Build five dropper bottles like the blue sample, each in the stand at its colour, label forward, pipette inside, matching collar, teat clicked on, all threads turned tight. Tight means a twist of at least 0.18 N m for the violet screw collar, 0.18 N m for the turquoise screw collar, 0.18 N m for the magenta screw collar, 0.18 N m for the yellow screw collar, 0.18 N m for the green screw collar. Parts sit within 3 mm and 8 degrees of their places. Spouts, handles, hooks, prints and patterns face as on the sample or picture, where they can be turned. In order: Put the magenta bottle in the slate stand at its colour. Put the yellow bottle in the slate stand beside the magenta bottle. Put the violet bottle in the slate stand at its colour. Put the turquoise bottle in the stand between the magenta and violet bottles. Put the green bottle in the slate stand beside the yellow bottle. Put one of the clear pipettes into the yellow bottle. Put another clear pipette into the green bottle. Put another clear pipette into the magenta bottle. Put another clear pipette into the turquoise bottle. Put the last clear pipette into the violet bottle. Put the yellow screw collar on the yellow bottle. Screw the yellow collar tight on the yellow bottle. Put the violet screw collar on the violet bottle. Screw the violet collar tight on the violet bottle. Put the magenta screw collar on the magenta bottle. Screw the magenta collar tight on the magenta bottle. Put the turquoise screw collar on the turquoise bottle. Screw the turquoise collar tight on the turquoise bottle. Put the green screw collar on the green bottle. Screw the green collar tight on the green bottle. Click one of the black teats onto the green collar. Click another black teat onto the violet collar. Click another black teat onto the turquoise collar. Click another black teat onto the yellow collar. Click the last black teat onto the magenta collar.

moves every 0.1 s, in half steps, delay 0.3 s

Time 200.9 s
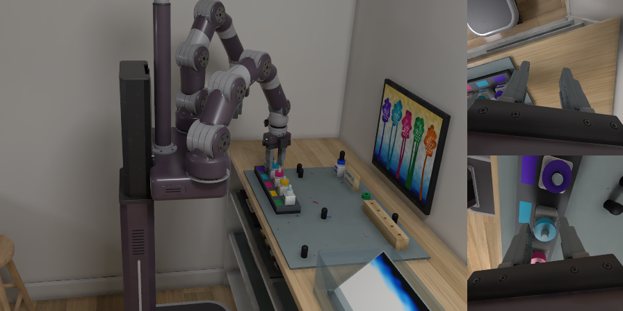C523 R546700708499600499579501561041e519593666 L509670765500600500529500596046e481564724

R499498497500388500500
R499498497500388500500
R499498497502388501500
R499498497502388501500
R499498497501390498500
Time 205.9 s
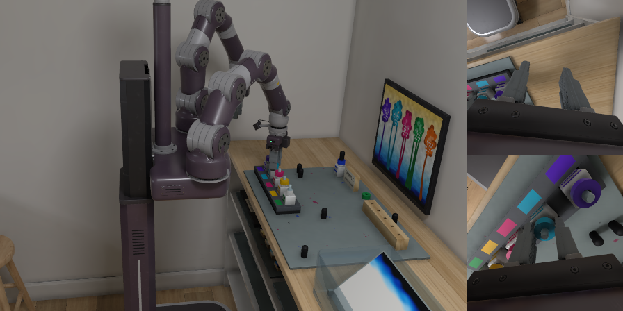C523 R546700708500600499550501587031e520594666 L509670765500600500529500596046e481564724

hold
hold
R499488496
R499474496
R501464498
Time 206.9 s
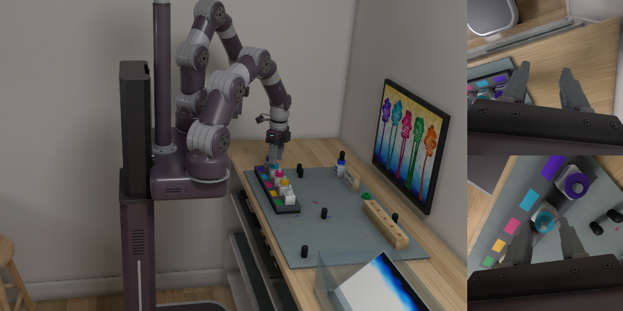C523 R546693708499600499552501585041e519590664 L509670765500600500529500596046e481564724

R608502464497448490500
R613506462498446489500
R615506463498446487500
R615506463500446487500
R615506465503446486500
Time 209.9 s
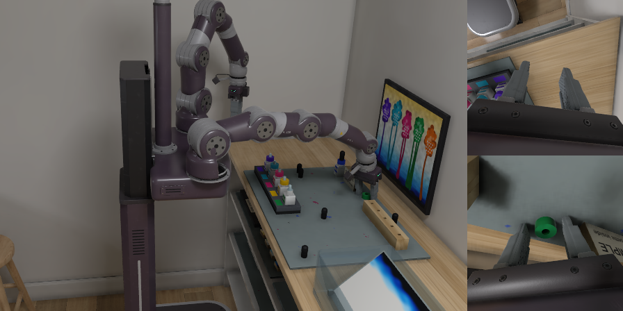C523 R628715684518596519428500570050e559635646 L509670765500600500529500596046e481563724

R498498499500500500490
R496498499500500500490
hold
hold
R499498497
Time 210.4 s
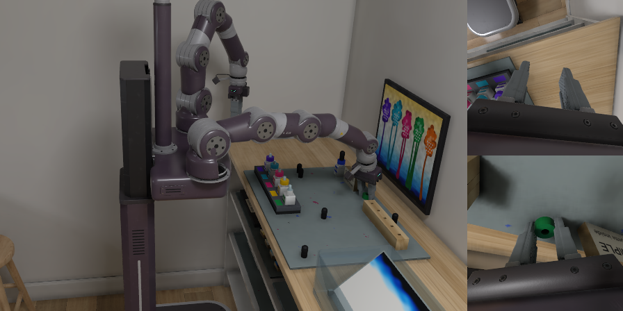C523 R629715684518596519428500570029e559635646 L509670765500600500529500596046e481563724

hold
hold
R499484497
R499464497
R498436499
R494414498500498500500
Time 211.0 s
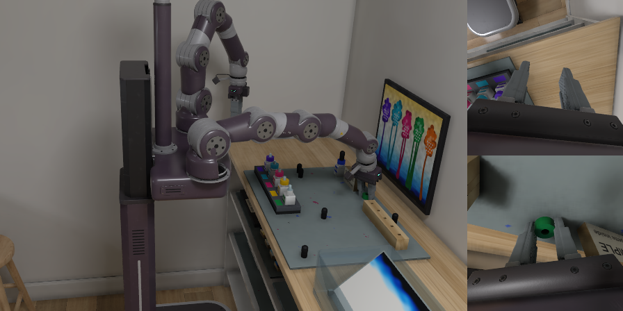C523 R629714684518596519428500570029e559634646 L509670765500600500529500596046e481564724

R483412494500490500500
R466422488500476500500
R440442478500454500500
R413460471499434502500
R390478463499418502500
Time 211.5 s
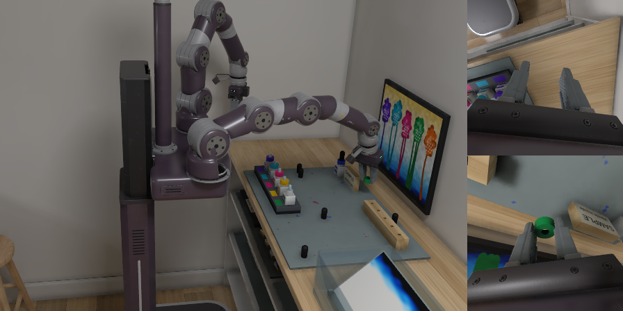C523 R626695683517596521423500563029e556616645 L509671765499600500529501596046e481564724

R378490461499408502500
R375494457499404502500
R373496457499404502500
R374498455499402502500
R376498456499404504500
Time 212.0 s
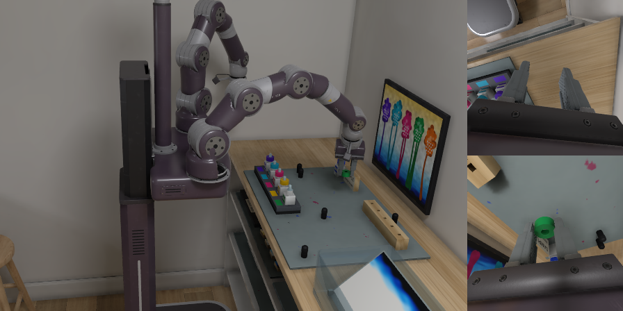C523 R601690676502596528400501504029e548598639 L509670765499600500529501596046e481564724

R376498454499404504500
R382498456499408502500
R400500460499422502500
R420502467499436502500
R444504478499456502500
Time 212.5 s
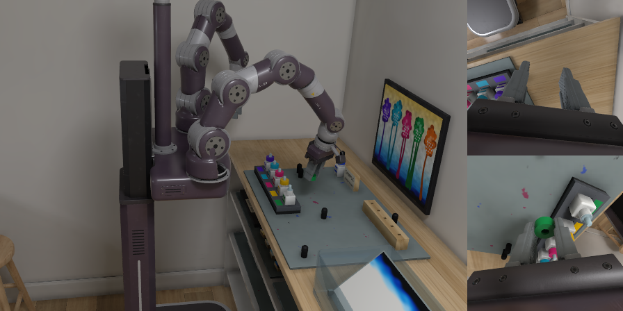C523 R567689663478596518438500421029e534584634 L509670765499600500529501596046e482564724

R467504486500474500500
R484502492500488500500
hold
hold
hold
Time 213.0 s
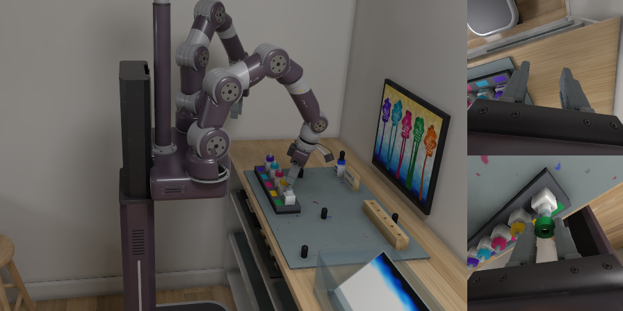C523 R554690658473596509469500405029e529581634 L509670765500600500529500596046e482564724

R498510499
R498522499
R498528499
R501526498
R501522498
R501514498
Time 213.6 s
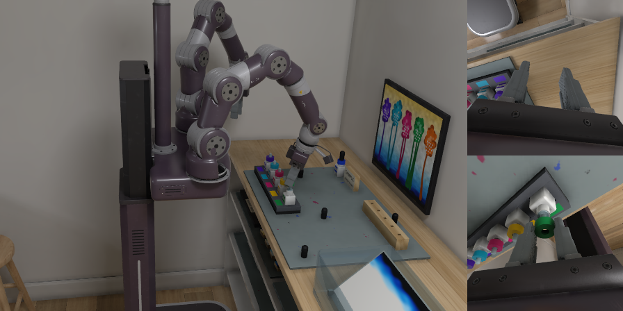C523 R553692658473596508470500405029e530583635 L509670765500600500529500596046e481564724

R498508499
hold
hold
R497498497500500500515
hold
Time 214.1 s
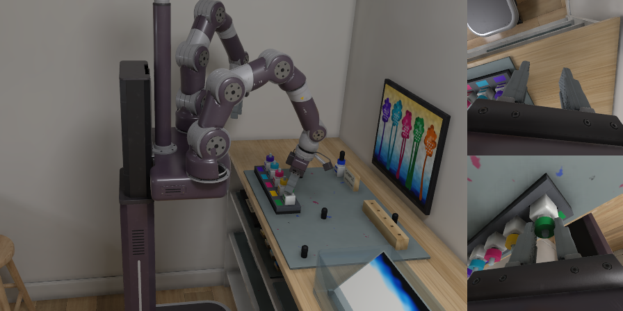C523 R554697658473596508470500405029e532586636 L509670765500600500529500596046e481564724

R498500499
hold
R499498497501498498500
R499498497498494493500
R499500497495486483500
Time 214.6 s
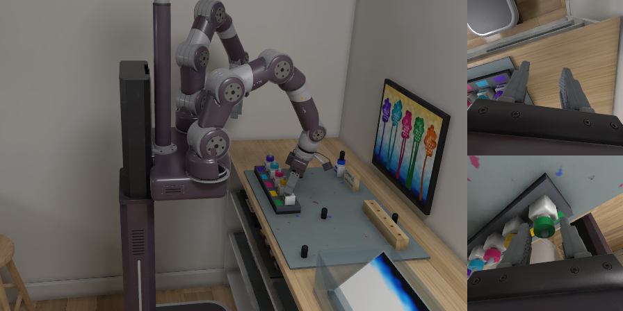C523 R554697658473596508470500405044e532586636 L509670765500600500529500596046e481564724

R501502498494470470500
R501502498494454462500
R498502499498442470500
R498500499500438483500
R501500498501450492500
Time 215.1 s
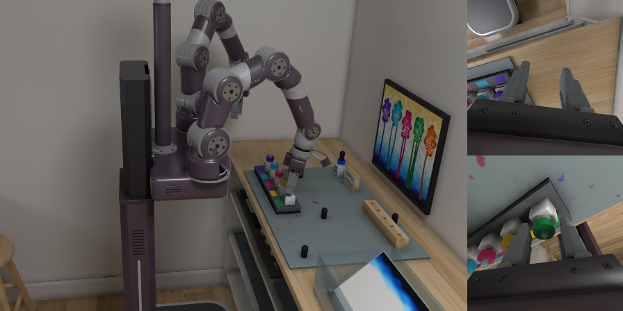C523 R554698658488599502486500401044e526583637 L509670765499600500529500596046e482564724

R501498498501468496500
R501498498500484500500
R498498499500496500480
hold
hold
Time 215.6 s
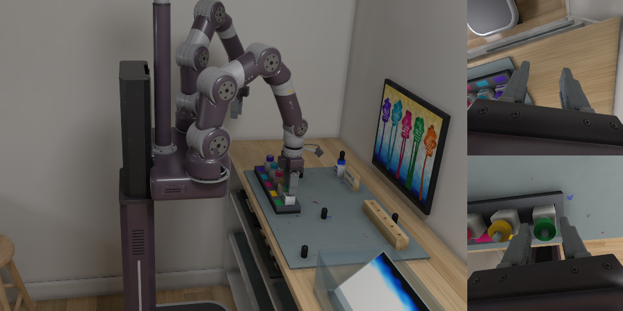C523 R554698658500600500528500404044e523582638 L509670765500600500529500596046e482564724

hold
R499500497
R499502497500500500490
R499504497500506500500
R499504497500530500500
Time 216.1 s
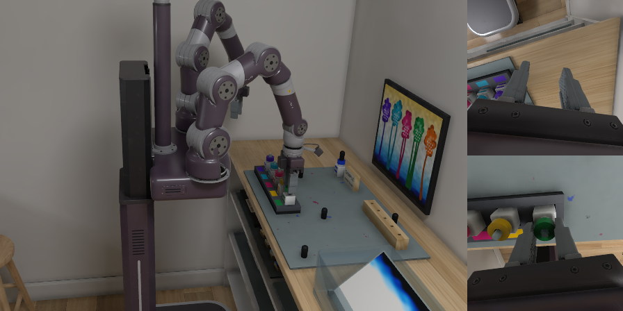C523 R554698658500600500529500404030e523582638 L509670765500600500529500596046e481564724

R499504497500560500500
R499504497500590500500
R499504497500610500500
R499504497500618500500
R499504497499620502500
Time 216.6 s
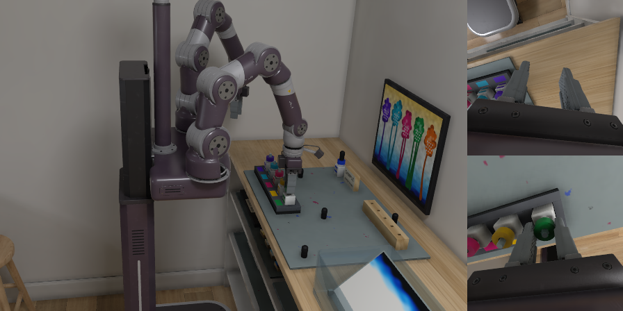C523 R554698658500600500499500400030e523582638 L509670765500600500529500596046e482564724

R499504497499622502500
R499504497500622500500
R497504497500622500500
R498504495500620500500
R498504495501620503500
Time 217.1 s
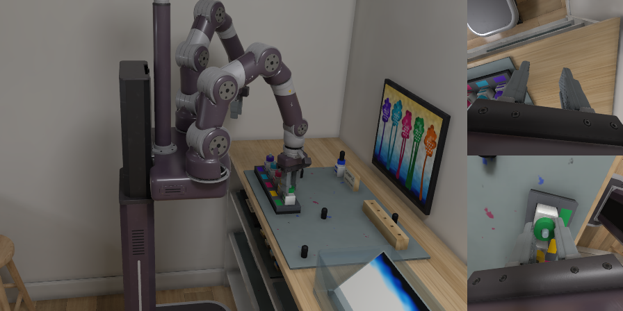C523 R554699658500600500407499463030e523582638 L509670765500600500529500596046e482564724

R497504497501622503500
R495504496499622502500
R495504496499622502500
R495504496499620502500
R495504496499620502500
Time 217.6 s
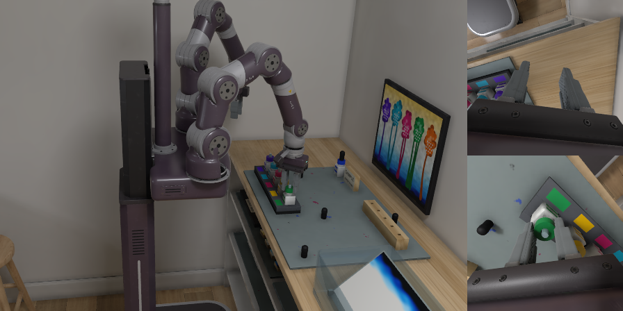C523 R554699658500600500418500557030e524582638 L509670765500600500529500596046e482564724

R494504498501620503500
R494504498502622501500
R494504498501620503500
R494504498501620503500
R496504499501620503500
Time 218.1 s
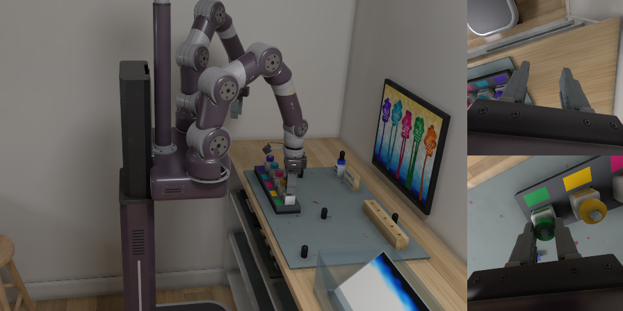C523 R555699658500600500524500597030e524582638 L509670765500600500529500596046e482564724

R496504499500622500500e496506499 Le500498500
R496504499500622500500
R496504499502620501500
R496504499502620501500
R496504499501616503500
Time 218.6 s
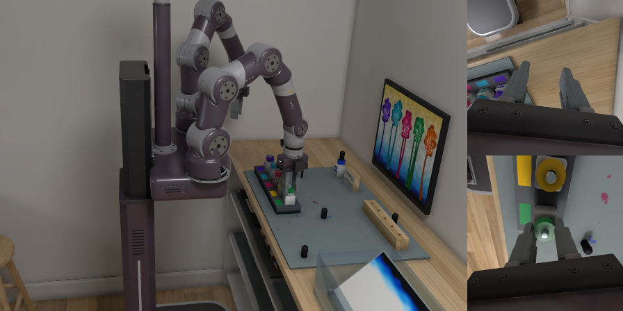C523 R554699658500600499597500523030e523582638 L509670765500600500529500596046e482563724

R498504499499594502500
R498504499500566500500
R498504499500536500500
hold
hold
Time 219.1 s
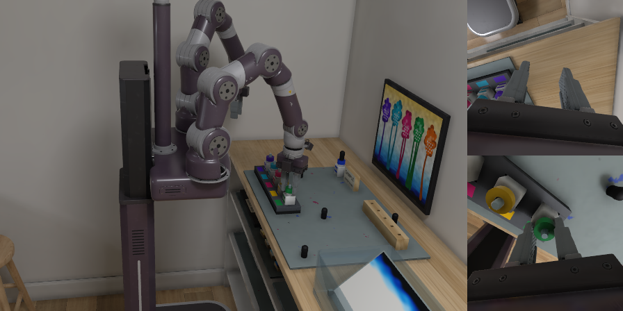C523 R554699658499600499581500442030e524582638 L509670765500600500529500596046e482563724

hold
R501500498
hold
hold
R498500499
R499498497
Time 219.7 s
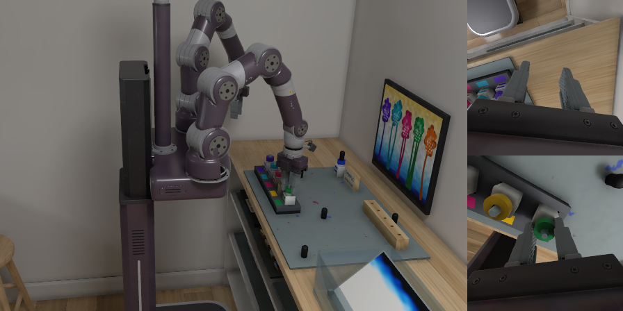C523 R554699658499600499575500434030e524582638 L509670765500600500529500596046e482563724

hold
hold
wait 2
R498500499500500500511
hold
hold
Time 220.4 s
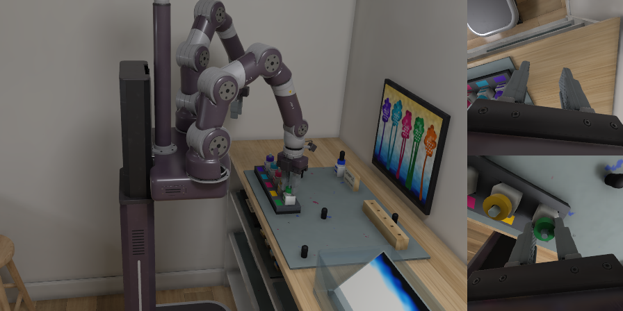C523 R554699658499600499575500434030e524582638 L509670765500600500529500596046e482563724

hold
R499500497500484500500
R498502499500454500500
R498502499502424501500
R498500499502400501500
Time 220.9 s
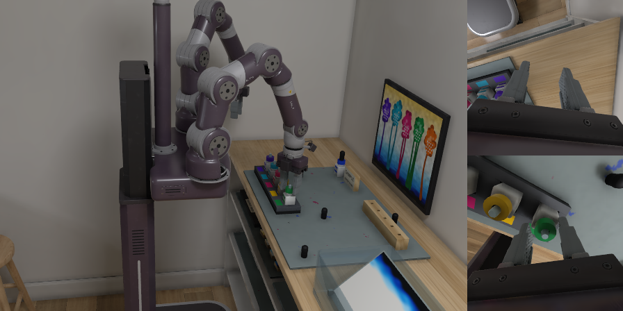C523 R554699658499600499576500435041e524582638 L509670765500600500529500596046e482563724

R499498497501386498500
R499498497501382498500
R497498497500380500500
R498498499500380500500
R498498499500380500500
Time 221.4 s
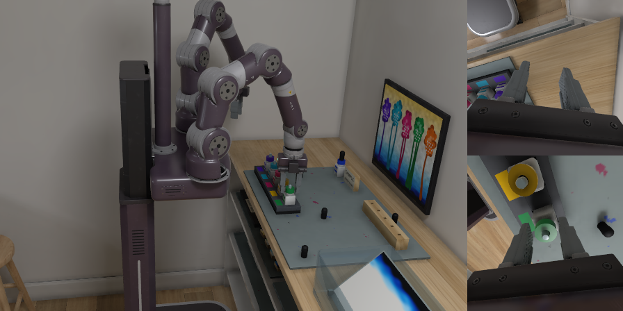C523 R554699658500600500598500522041e524583638 L509670765500600500529500596046e482563724

R499500497500382500500
R499500497500380500500
R499498497500382500500
R499498497500382500500
R498498499500380500500
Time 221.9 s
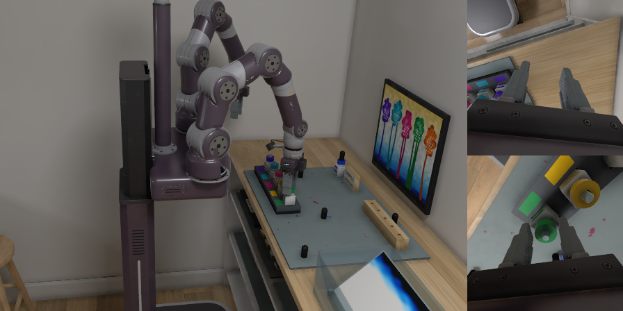C523 R554699658499600500525500597041e524582638 L509670765500600500529500596046e482563724

R498498499500380500500
R499498497501382498500
R499498497501382498500
R499498497500380500500
R498498499500380500500
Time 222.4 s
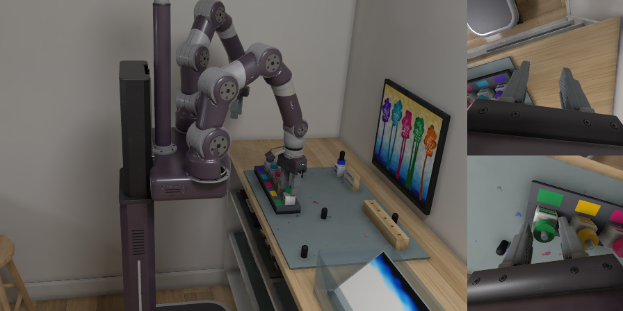C523 R554699658499600500433500574041e524582638 L509670765500600500529500596046e482563724

R500500500500382500500
R501498498501382498500
R499498497501382498500
R499498497501380498500
R498498499500380500500
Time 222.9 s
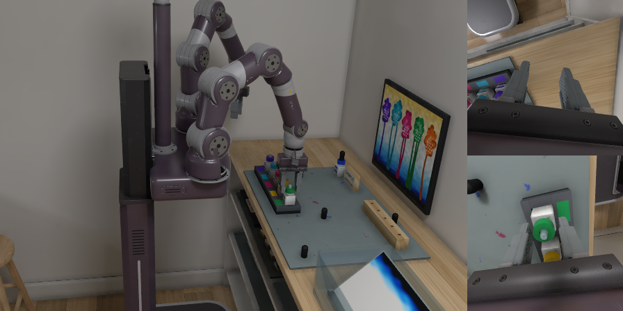C523 R554699658499600500406499465041e524582638 L509670765500600500529500596046e482563724

R499498497500380500500
R499498497501382498500
R499498497501396498500
R498498499500420500500
R500500500500452500500
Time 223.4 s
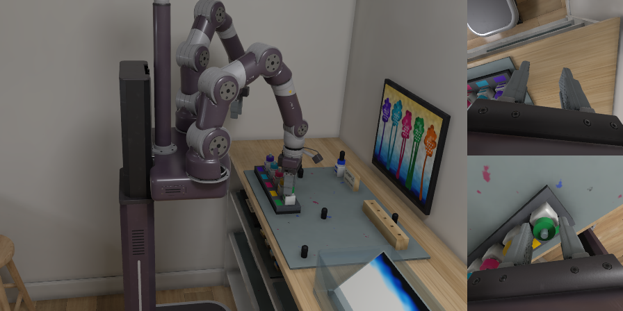C523 R554699658499600500478500402041e524582638 L509670765500600500529500596046e482563724

R500500500500480500500
R499498497500496500483
hold
hold
hold
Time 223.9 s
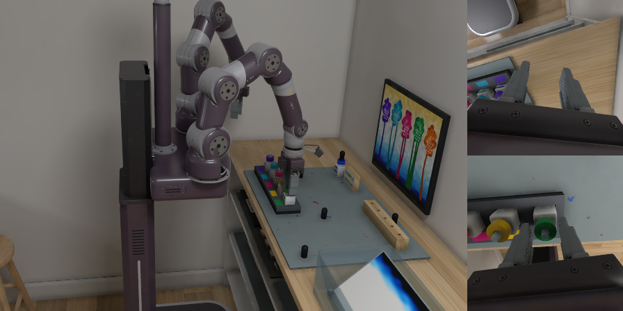C523 R554699658499600499529500404040e524582638 L509670765500600500529500596046e482563724

R499500497500516500492
R499500497500546500500
R499500497500576500500
R499498497500600500500
R499498497500614500500
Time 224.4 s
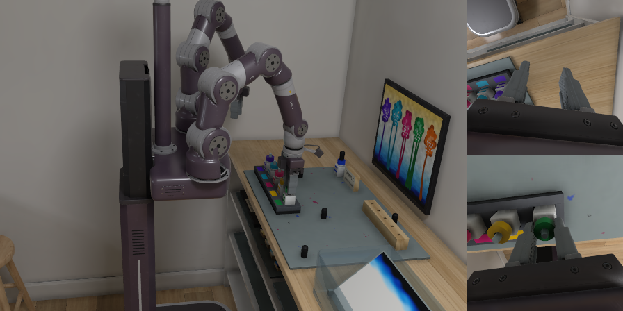C523 R554699658499600500520500402030e524582638 L509670765500600500529500596046e482563724

R499498497499618502500
R499500497499620502500
R499500497497620501500
R497500497497620501500
R497498497500618500500
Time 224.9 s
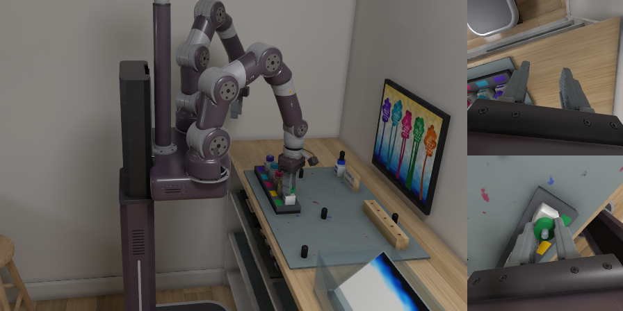C523 R554699658499600500423500436030e524582638 L509670765500600500529500596046e482563724

R497498497500618500500
R497498497501620503500
R496500499501620503500e498504499
R496500499501620503500
R494498498499620502500
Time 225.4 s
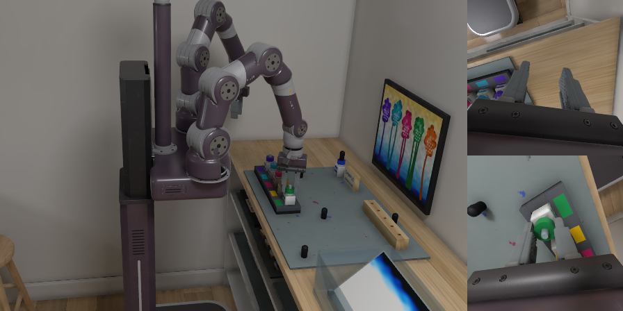C523 R554699658500600500404500528030e524582639 L509670765500600500529500596046e482563724

R494498498501620503500
R496500499501620503500
R498500499502618501500
R498500499500620500500
R498500499500620500500
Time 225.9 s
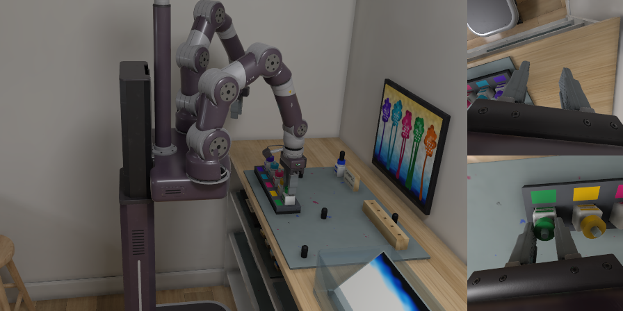C523 R554699658499600500492500600030e524582638 L509670765500600500529500596046e481564724

R499500497500618500500
R499500497500620500500
R499500497500620500500
R499500497500618500500
R499500497500620500500
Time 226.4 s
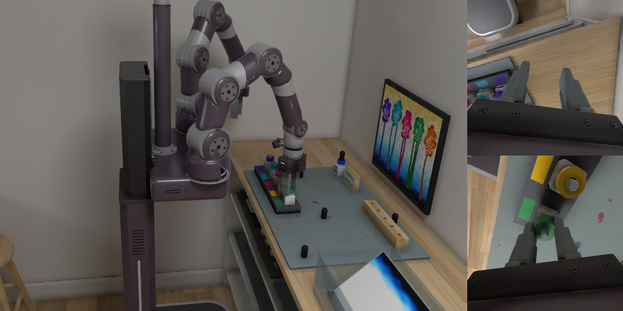C523 R554699658499600500579501562030e524582639 L509670765500600500529500596046e481564724

R497500497500620500500
R497500497500604500500
R497500497500578500500
R498498499499548502500
R498498499499522502500
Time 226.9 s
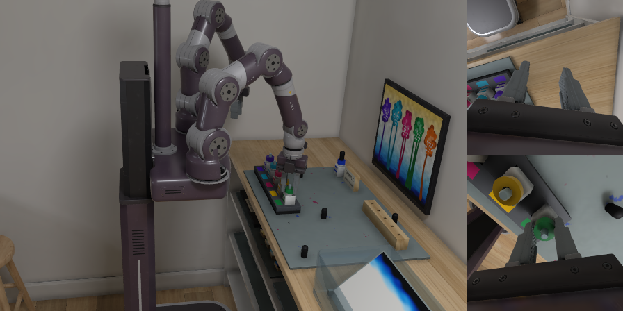C523 R554700658500600500591500459030e524582638 L509670765500600500529500596046e481564724

hold
hold
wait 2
R499498497500500500511
hold
hold
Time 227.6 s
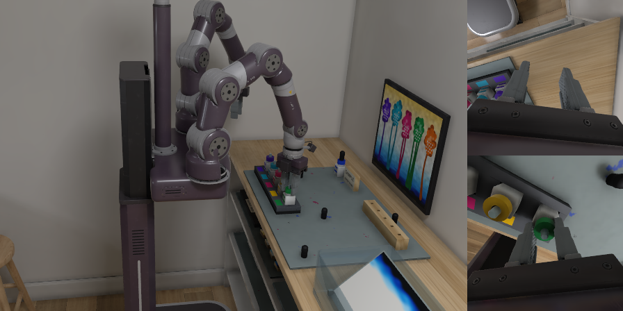C523 R554700658499600500575500434030e524582639 L509670765500600500529500596046e481564724

R498500499
R498500499500484500500
R499498497500454500500
R499498497500422500500
R499498497500398500500
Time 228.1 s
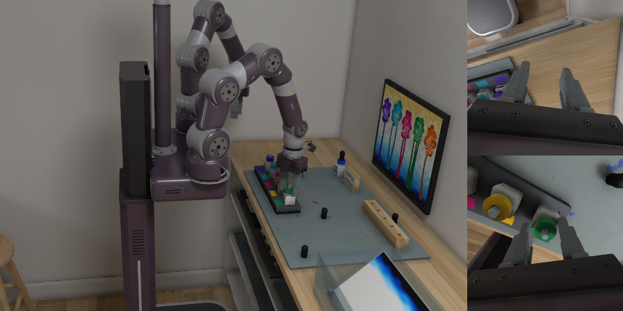C523 R554700658499600500576500435041e524582639 L509670765500600500529500596046e481564724

R498500499500386500500
R498500499500382500500
R498498499500380500500
R499498497500380500500
R501498498502380501500
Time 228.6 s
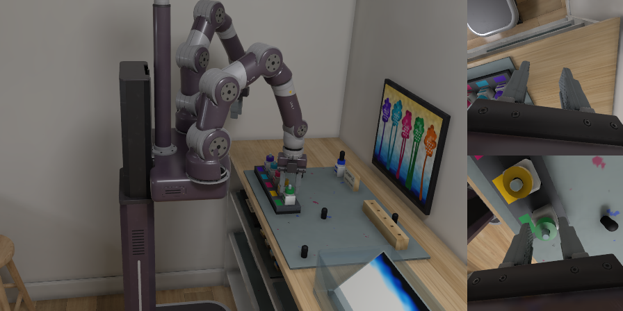C523 R554700658499600499599501512041e524582639 L509670765500600500529500596046e481564724

R501500498502382501500
R499500497500382500500
R499500497500380500500
R498498499500380500500
R498498499501380498500
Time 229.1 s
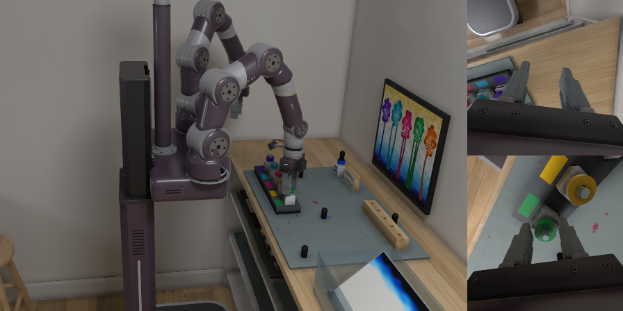C523 R554700658499600500535500594041e525582639 L509670765500600500529500596046e481564724

R499498497501380498500
R499498497500380500500e495504496 Le500498500
R499498497500382500500
R498498499500380500500
R500498500501380498500
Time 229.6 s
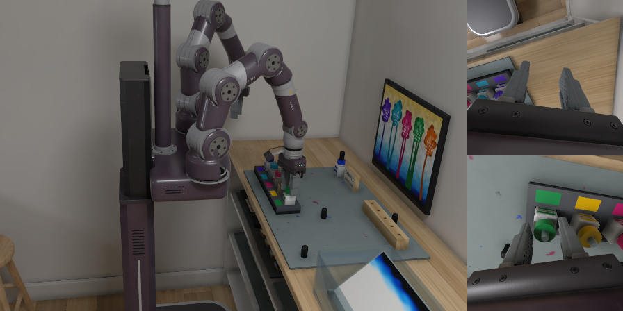C523 R554700658499600500432499574041e524583638 L509670765500600500529500596046e481564724

R501500498501380498500
R499500497500394500500
R499498497500420500500
R498498499501452498500
R499498497501480498500
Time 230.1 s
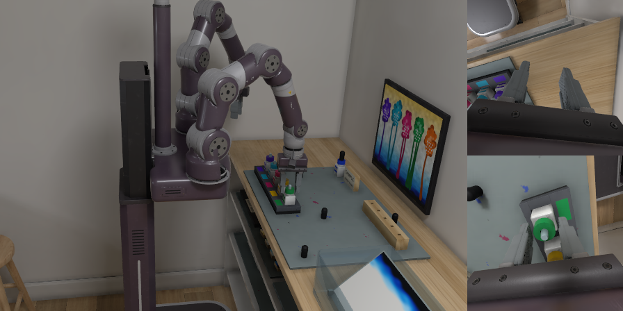C523 R554700658499600500401499484041e524583638 L509670765500600500529500596046e481564724

R499498497500494500484
hold
R498500499
hold
R498500499500516500500
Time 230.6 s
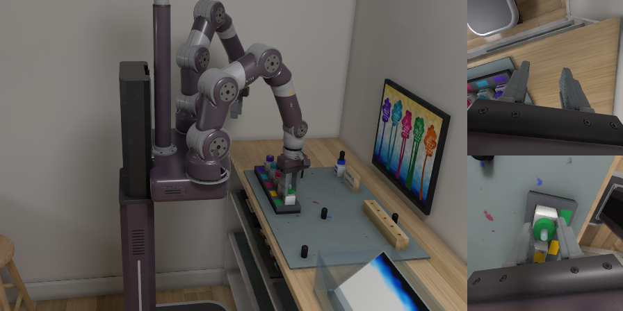C523 R554699658499600500416499446030e524583638 L509670765500600500529500596046e481564724

R499500497500542500490
R499500497500570500500
R499500497500594500500
R498500499500604500500
R496500499500606500500
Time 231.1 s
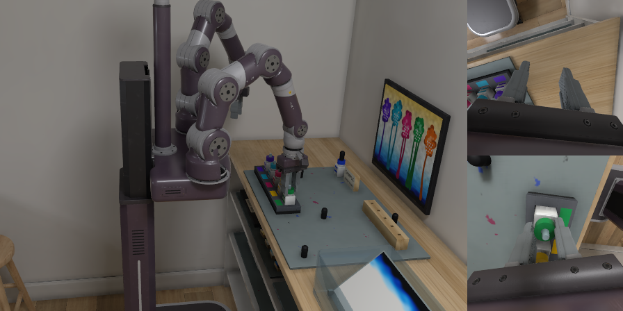C523 R554700658499600500409499458030e524583638 L509670765500600500529500596046e481564724

R496500499502608501500
R497500497501610503500
R497500497501610503500
R496500499499610502500
R498500499499610502500
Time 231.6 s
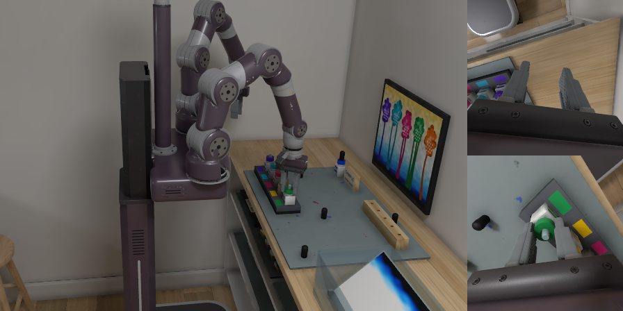C523 R554700658500600500417500556030e524583638 L509670765500600500529500596046e481564724

R498500499502610501500
R498498499502600501500
R499498497500576500500
R501498498500546500500
R499498497500522500500
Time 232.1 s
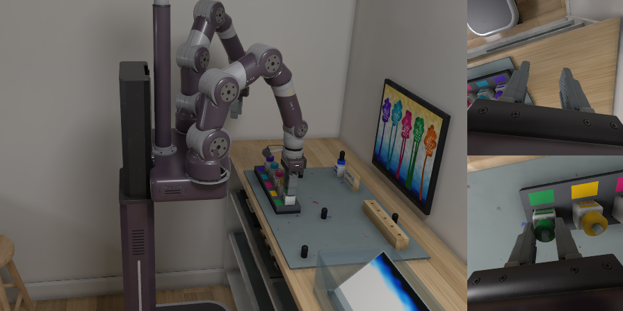C523 R554700658499600499490501600031e524583639 L509670765500600500529500596046e481564724

hold
hold
R499498497500502500511
hold
hold
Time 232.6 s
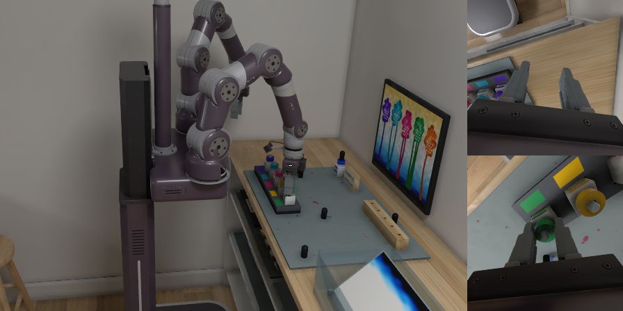C523 R554700658499600499527501596030e524583639 L509670765500600500529500596046e481564724

hold
hold
R498484499
R499470497
R501462496
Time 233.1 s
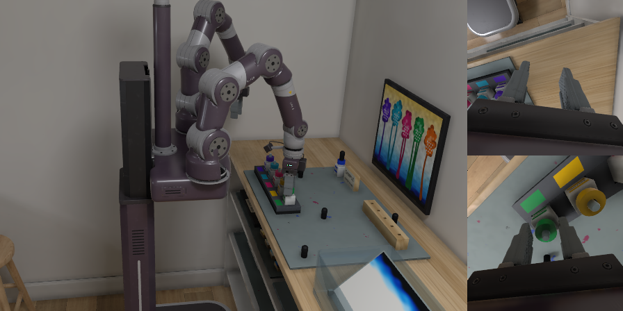C523 R554700658499600499528501596041e524583639 L509670765500600500529500596046e481564724

R508466494500496500500
R528482487501488498500
R551504476500478500500
R574526465500466500500
R589538458500458500500
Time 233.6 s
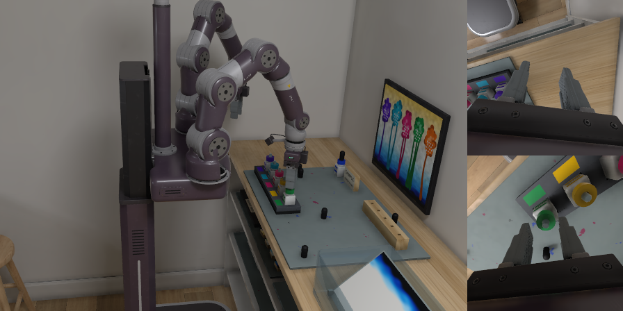C523 R555692657499600500526501597041e521579636 L509670765500600500529500596046e481564724

R592542456501458498500
R582538459501462498500
R558528470499472497500
R534516482499484497500
R516508491499492497500
